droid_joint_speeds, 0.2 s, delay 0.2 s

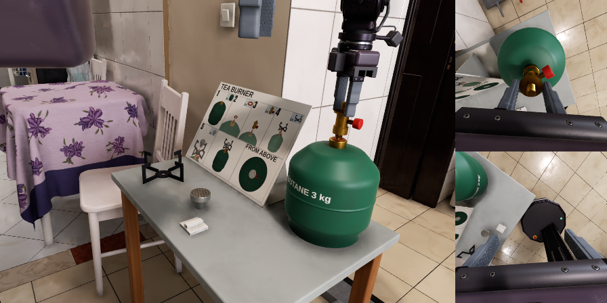R joints 151 29 -117 133 -57 42 -132, 323 -81 452, 0 0 -100, -56 -83 0, 110. L joints 103 4 -124 53 -71 30 128, 621 91 299, 0 0 -100, -21 -98 0, 39. Torso joints 788. Camera 147 -447 450, 34 87 -36, 94 -35 4

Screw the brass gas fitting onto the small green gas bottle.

[0.00, 0.00, -0.01, -0.01, 0.00, 0.00, -0.01, 0.00, -0.03, -0.01, 0.00, -0.02, 0.01, -0.01, 0.00, 0.71, 0.000]
